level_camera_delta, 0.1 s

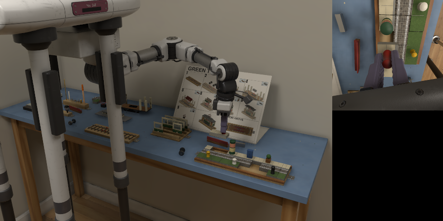R 212 535 1175, -1 100 1, -28 0 -96, 14. Base. Camera 655, -1 36 93, 100 2 0

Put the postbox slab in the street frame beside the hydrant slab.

R502543499499500499486 B500500500
